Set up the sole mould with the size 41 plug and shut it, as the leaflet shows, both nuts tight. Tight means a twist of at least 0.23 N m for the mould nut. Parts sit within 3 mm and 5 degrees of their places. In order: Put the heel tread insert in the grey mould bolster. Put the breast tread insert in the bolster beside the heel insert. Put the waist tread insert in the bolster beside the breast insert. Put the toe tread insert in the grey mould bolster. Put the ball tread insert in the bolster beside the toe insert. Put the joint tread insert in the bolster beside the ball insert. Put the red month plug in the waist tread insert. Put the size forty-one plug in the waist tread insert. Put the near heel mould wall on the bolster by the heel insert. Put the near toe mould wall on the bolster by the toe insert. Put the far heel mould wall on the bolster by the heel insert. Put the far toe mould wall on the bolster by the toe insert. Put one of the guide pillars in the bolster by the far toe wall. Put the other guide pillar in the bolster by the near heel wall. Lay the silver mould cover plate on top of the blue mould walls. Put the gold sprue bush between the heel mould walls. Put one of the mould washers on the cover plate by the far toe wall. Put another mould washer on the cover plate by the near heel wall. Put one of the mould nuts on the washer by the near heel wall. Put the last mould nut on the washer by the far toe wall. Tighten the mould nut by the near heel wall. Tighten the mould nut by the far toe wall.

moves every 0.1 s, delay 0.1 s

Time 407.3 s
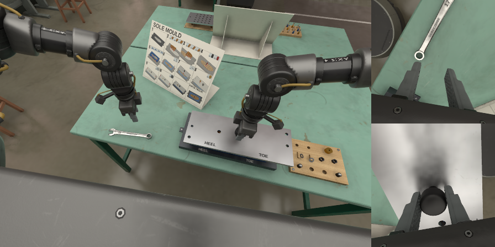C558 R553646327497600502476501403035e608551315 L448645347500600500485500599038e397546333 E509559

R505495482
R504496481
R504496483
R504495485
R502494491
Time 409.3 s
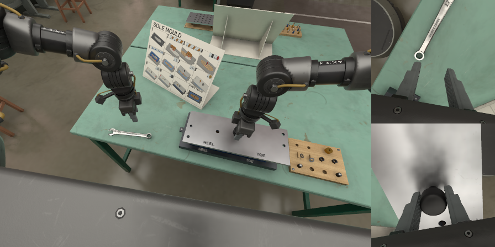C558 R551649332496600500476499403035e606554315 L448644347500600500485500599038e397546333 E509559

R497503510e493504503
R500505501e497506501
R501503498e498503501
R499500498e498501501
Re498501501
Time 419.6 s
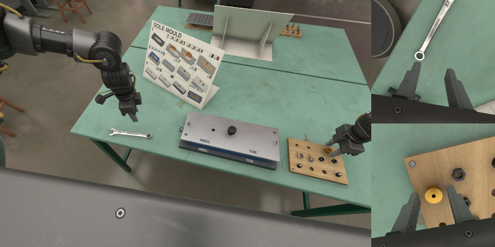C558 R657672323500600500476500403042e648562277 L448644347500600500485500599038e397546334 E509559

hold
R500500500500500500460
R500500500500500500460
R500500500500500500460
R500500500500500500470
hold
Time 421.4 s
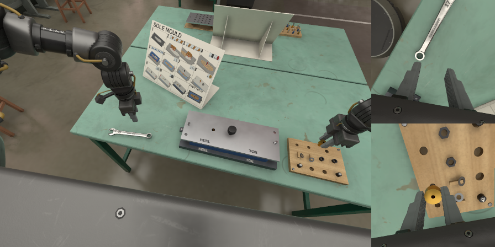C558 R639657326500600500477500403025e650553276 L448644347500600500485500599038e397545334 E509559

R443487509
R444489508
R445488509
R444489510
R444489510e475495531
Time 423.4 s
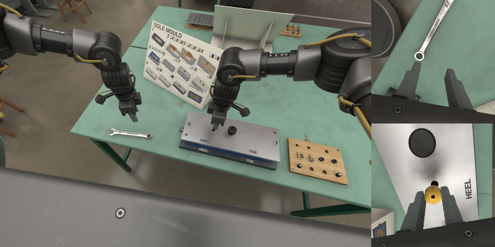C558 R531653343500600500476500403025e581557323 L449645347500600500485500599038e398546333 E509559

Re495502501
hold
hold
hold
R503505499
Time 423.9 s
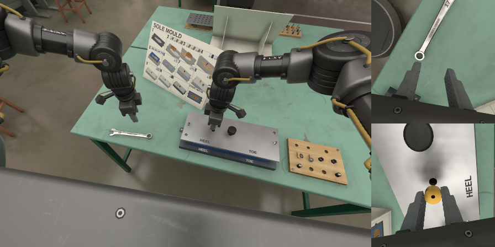C558 R530654343500600500476500403025e580558323 L449645347500600500485500599038e397546334 E509559

R507510498
R506512498
R503509499
R500505499
R500502500
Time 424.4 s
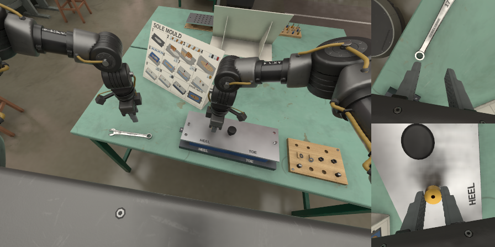C558 R531658342500600500476500403025e581561323 L448645347500600500485500599038e397546334 E509559

hold
hold
R501505500
R500509500
R500508500
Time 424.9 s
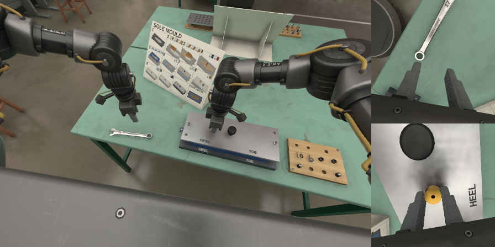C558 R531660342500600500476500403025e581561323 L449645347500600500485500599038e397546334 E509559

R500503500500500500512
hold
R501500500
hold
hold
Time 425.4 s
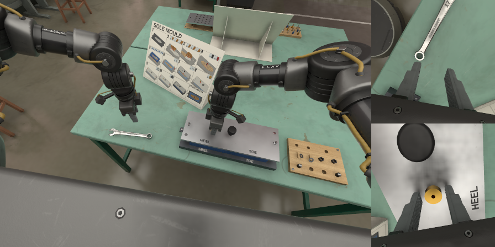C558 R531661342500600500476500403037e581563323 L449645347500600500485500599038e397546334 E509559

hold
R500491500
R502482499500500500497
R512474497501500501500
R524472493501500503500
R537478490501500505500
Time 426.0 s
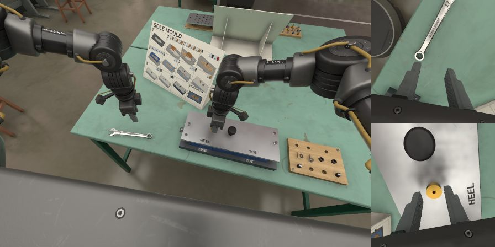C558 R533655342499600501476500403034e584559322 L449645347500600500485500599038e398546334 E509559

R546488487501500506500
R553497485501500507500e564495474
R554501485501500507500
R555504485501500507500
R555505484501500507500
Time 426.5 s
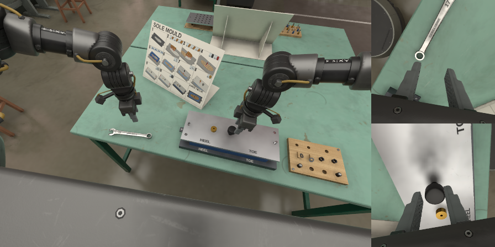C558 R556649336489599503476500403034e613554312 L448644347500600500485500599038e397546334 E509559

R555506484501500507500
R556506485502500507500
R556507485502500508500e545501449
R556507484502500508500
R555507485501500507500
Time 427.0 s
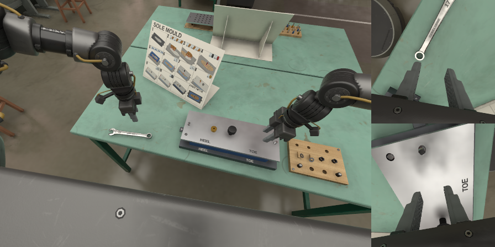C558 R584652329477597506476500403034e641556289 L448644347500600500485500599038e397546334 E509559

R555508485501501507500
R554511485502501507500
R553514485502500507500
R552516485502500506500
R549516487501500506500e507504481
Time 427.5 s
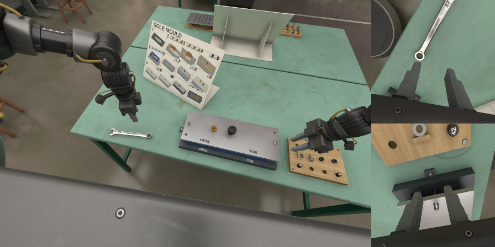C558 R614658321464593508476500403034e655559264 L448644347500600500485500599038e397546334 E509559

R539514490501500505500e504504490
R525510494501500503500e501502494
R512505496
hold
R500500500
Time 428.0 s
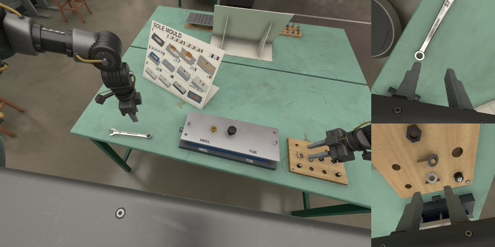C558 R628663317458590510476499403034e656560261 L448645347500600500485500599038e397546334 E509559

R500500500
hold
R501503500
R501508499500500498500
R499515499500500497500
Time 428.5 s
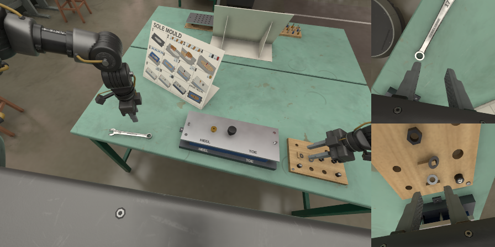C558 R629665317459591510476500403034e655561262 L448645347500600500485500599038e397546334 E509559

R497522500500500496500
R496522501
R495517501
R497509501
R498504500
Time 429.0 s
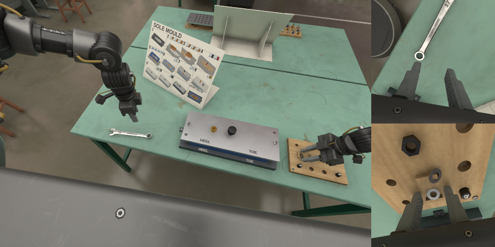C558 R627673317462592510476500403034e654565264 L448645347500600500485500599038e397546333 E509559

hold
R499500500500500500466
hold
hold
hold
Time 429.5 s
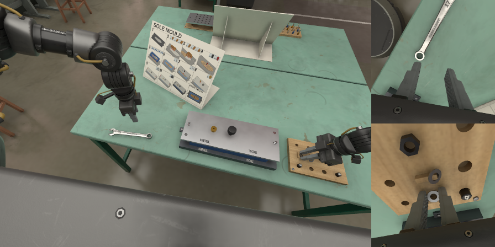C558 R627673318462592510476500403018e653566265 L448645347500600500485500599038e397546334 E509559

hold
hold
R500493500
R499486500500500499500
R493478502499500497500
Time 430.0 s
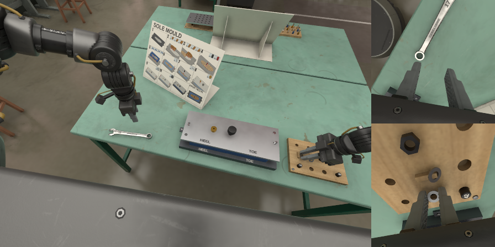C558 R626671318463592510476501403017e654564264 L448645347500600500485500599038e397546334 E509559

R484475505499500495500
R471475509498500491500
R461478512496500488500e490486528
R455480514495500486500
R455482514495500485500
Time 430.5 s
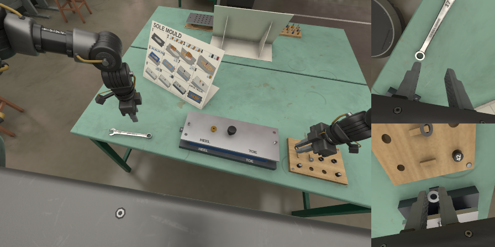C558 R612659322478597506476500403017e651557273 L448644347500600500485500599038e397546334 E509559

R455484514496500485500
R459487512496500486500
R468491509497500489500
R478495507498500493500
R489498503499500497500
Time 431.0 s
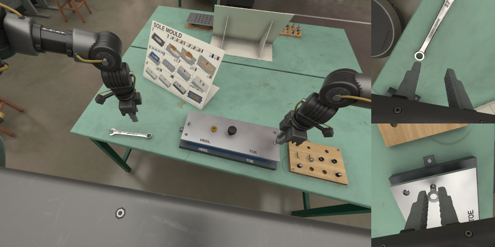C558 R594653327499600501476500403017e637555294 L449644347500600500485500599038e398546333 E509559

hold
hold
hold
hold
R503504499e500499500
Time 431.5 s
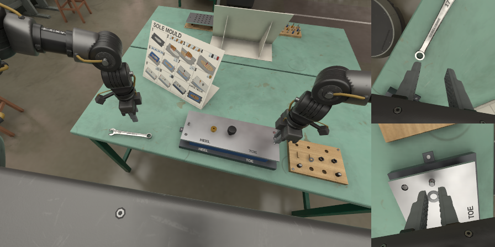C558 R593653327500600500476500403017e635555295 L448644347500600500485500599038e397546334 E509559

R507508498
R509510498
R508512498
R505510499
R501508500
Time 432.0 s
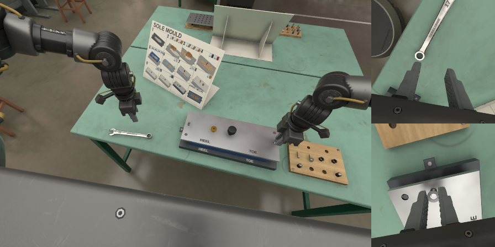C558 R596658327499600500476500403017e636557294 L448644347500600500485500599038e397546334 E509559

R500504500500500499500
hold
R500500500
hold
hold
R500505500
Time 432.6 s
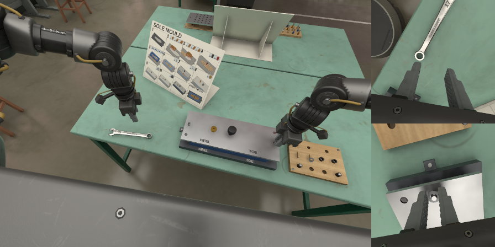C558 R596659327500600500476500403017e636557294 L448644347500600500485500599038e397546334 E509559

R500510500
R500509500
R500503500500500500511
hold
hold
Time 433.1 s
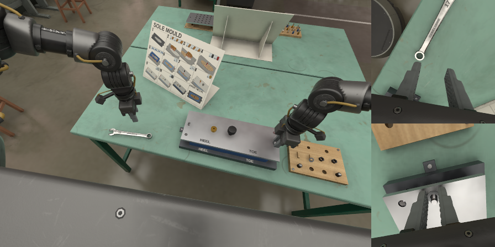C558 R596662327500600500476500403021e635559295 L449644347500600500485500599038e397546334 E509559

hold
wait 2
R500492500 L493497500
R501484500500500500505 L484495501
R502481499501502500500 L471496501
R504483497503506500500 L461499501
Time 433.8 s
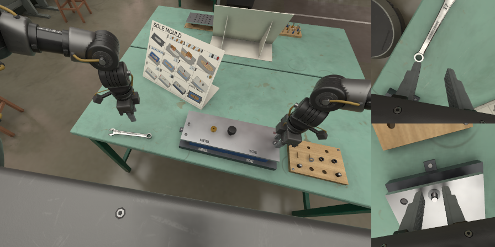C558 R596658327500600500476500403033e636556293 L444643348500600500485500599038e392545331 E509559

R512489493506515500500 L464503500
R520495491509523500500 L476505500
R527502489511530501500e525504465 L490503500
R531506488513533503500e526504459
R532508486514535504500
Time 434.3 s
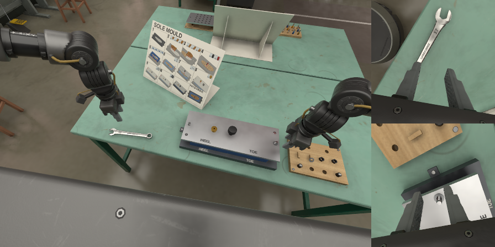C558 R604654324502599512449511415033e645556284 L432645348500600500485500599038e384546326 E509559

R531507486515535506500 L500500500
R531506486516535507500
R531506486516535509500
R531507486516534511500
R531508486516533513500
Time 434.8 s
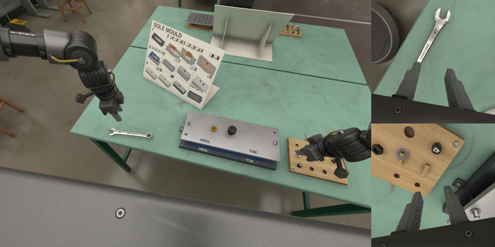C558 R619658317505594534408518465033e657560258 L432644348500600500485500599038e384546326 E509559

R530508487516531514500
R529508488516529514500
R522506491512521511500
R514505494508513507500
R506503498504506503500
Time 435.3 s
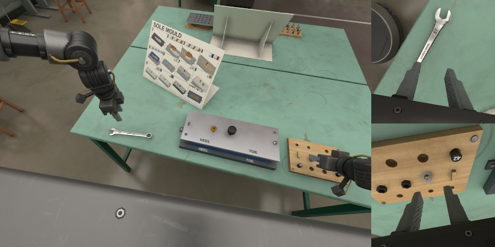C558 R634662311508584553402498517033e661562236 L432644348500600500485500599038e384546326 E509559

R502501499502502501500
hold
hold
hold
R499506500
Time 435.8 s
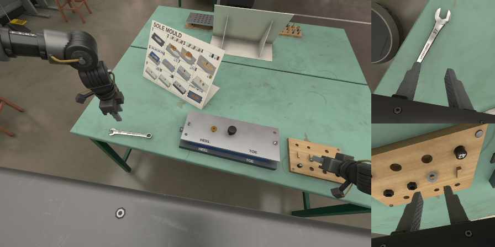C558 R635662310508582556403495523033e661562234 L432644348500600500485500599038e384546326 E509559

R499513501
R499519504499500501500e498507516
R500522506
R500518508
R500513505
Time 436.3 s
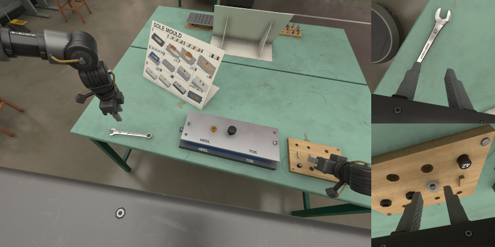C558 R635669312508583556403494523033e660565240 L432644348500600500485500599038e384546326 E509559

R501505504
hold
hold
hold
R500500500500499500467
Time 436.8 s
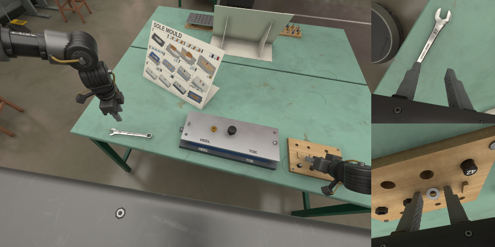C558 R635673314508583555403494523033e659567243 L432645348500600500485500599038e384546326 E509559

hold
hold
hold
hold
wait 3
R500492500
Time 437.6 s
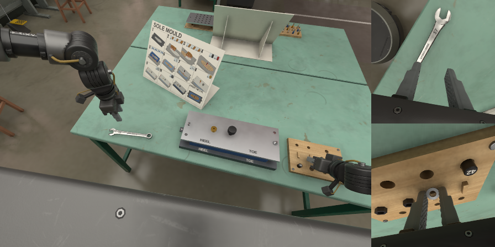C558 R635673313507583556403494522019e659567242 L432645348500600500485500599038e384546326 E509559

R499484501
R491478509498500500500
R481478518497499499500
R469480529495497499500
R461485535493496499500
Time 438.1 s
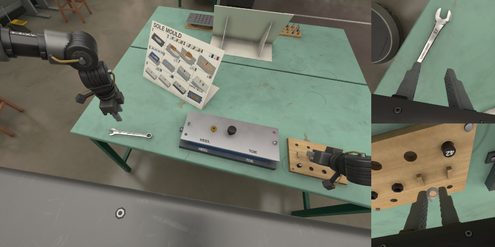C558 R628663320507585553402495520019e659564246 L432644348500600500485500599038e384546326 E509559

R455487537492496498500e485501561
R452487536492496498500e479498568
R452488534493495498500e473497567
R450491533492495499500e466496568
R448494531492495499500e460497566
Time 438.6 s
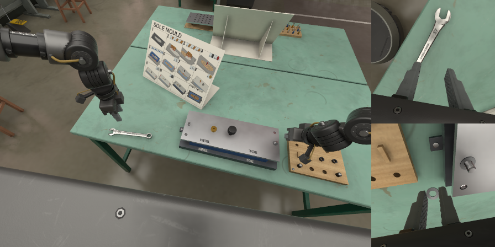C558 R605658337505591542401500512019e648564277 L432644348500600500485500599038e384546326 E509559

R446496528492496499500e456498562
R446498525492495499500e454499555
R444498523493495499500e450499551
R443498520493495499500e449498546
R443497518492495499500
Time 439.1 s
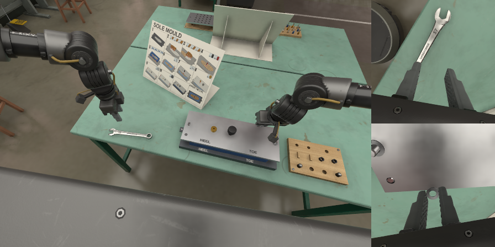C558 R577656349504595530400503504019e624563304 L432645348500600500485500599038e384546326 E509559

R443497516492495499500
R441498513492495500500
R440498510493494500500e444498527
R440497507493494500500
R440497505493495500500
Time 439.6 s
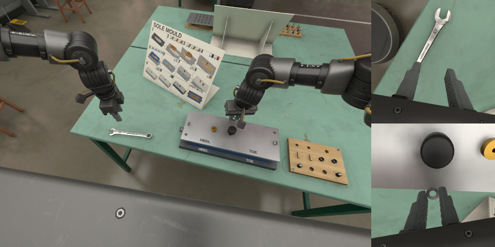C558 R548655354502598517400504494019e596562319 L432644348500600500485500599038e384546326 E509559

R439498502493495500500
R439498500493495500500
R439497498493495501500
R441497496494495501500e439498504
R444498495494495501500
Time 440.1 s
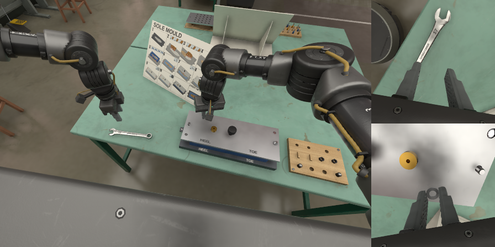C558 R517654354501600505401502485018e566563323 L432644348500600500485500599038e384546326 E509559

R456498495496496501500
R471499496497498501500
R486499498
hold
hold
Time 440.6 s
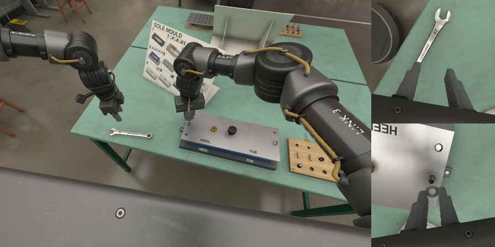C558 R504654352500600500402500481017e552563322 L432645348500600500485500599038e384546326 E509559

hold
hold
R500507496
R501514492
R502516493
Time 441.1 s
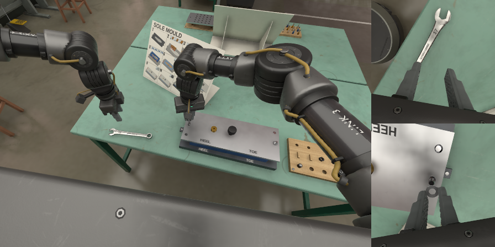C558 R504656351500600500402500481017e552565322 L432645348500600500485500599038e384546326 E509559

R501512497
R501507500
R500503500
hold
hold
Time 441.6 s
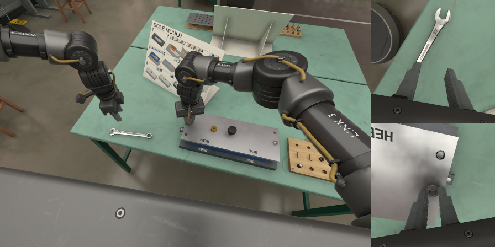C558 R504660350500600500402500481017e552568321 L432645348500600500485500599038e384546326 E509559

R500505500
R500509500
R500508500
R500503500500499500511
hold
hold
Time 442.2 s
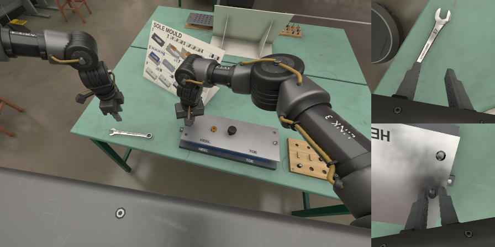C558 R504662350500600500402500481027e551569321 L432644348500600500485500599038e384546326 E509559

hold
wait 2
R500493500
R501484500
R506476501500501500500
R513475502
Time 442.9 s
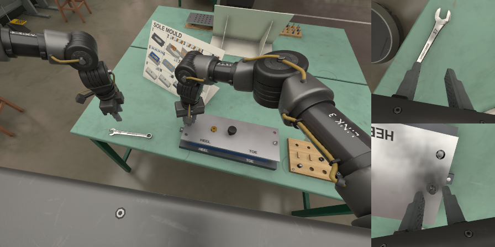C558 R504658350500600500402500481028e552567321 L432645348500600500485500599038e384546326 E509559

R530483504500502500500e529485506
R547493506500503500500
R560499507500505500500
R565501506499505500500
R568501503499505500500
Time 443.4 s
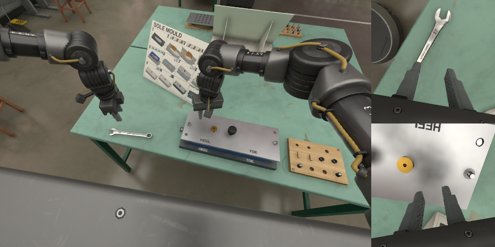C558 R528652353500600500401500487028e575562323 L432644348500600500485500599038e384546326 E509559

R567501501500505500500
R566500499500505500500e555495487
R566500497500505500500e552494485
R567500494500505500500e552495481
R568501492500505500500e551497478
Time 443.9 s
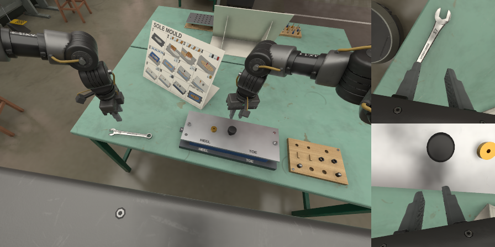C558 R561653353500600500400500496028e603561317 L432645348500600500485500599038e384546326 E509559

R568501490500505500500e550496474
R566501487500505500500e546496473
R564500485500505500500
R564501482500505499500
R564503479499505499500
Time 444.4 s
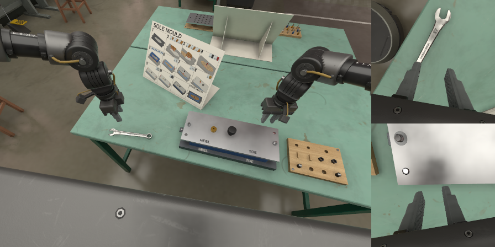C558 R594654347500600500400500504028e627559303 L432645348500600500485500599038e384546326 E509559

R564504477499506500500
R563506476500506500500e534497464
R563507474500505500500
R560508472500505500500
R558509469500505500500
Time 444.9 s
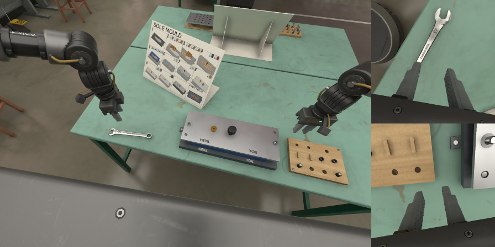C558 R626656335500600500401500513028e644558285 L432644348500600500485500599038e384546326 E509559

R557511467500505500500
R557512466500505500500e519500466
R554513465500505500500
R548513468500504499500
R536510474500503499500
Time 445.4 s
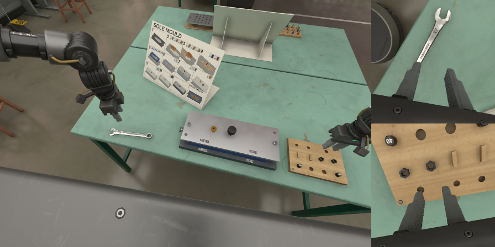C558 R654663319500600500402500522028e653560268 L432645348500600500485500599038e384546326 E509559

R523507483
R511503492 L499500500
R503501497500501500500
hold
R500500500
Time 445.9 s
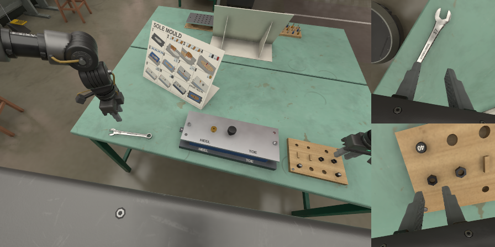C558 R660665314500600500403500523028e655560264 L432645348500600500485500599038e384546326 E509559

hold
R500500500
R499502498
R498506496
R498513494
R499519494
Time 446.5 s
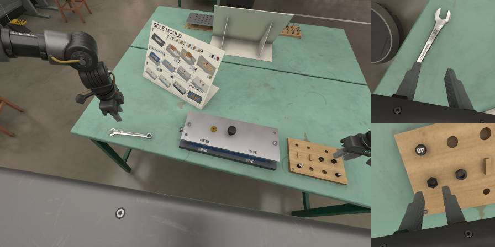C558 R660667313500600500403500524028e655562264 L432645348500600500485500599038e384546326 E509559

R499520496
R500516498
R500510500
hold
hold
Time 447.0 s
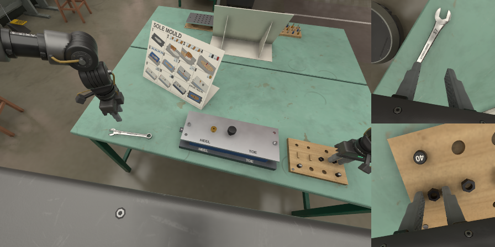C558 R659674312500600500403500524028e653566265 L432645348500600500485500599038e384546326 E509559

hold
R500500499500500500472
hold
hold
hold
hold
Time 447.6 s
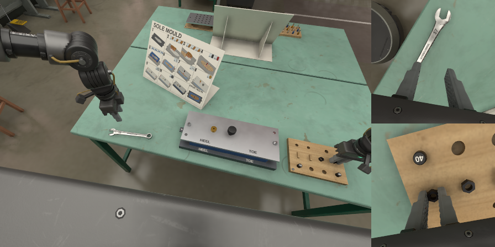C558 R659674312500600500403500524016e654565265 L432645348500600500485500599038e384546326 E509559

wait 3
R500492500
R498484502
R490479508
R479480516500499500500
R466484525500497500500e493491521
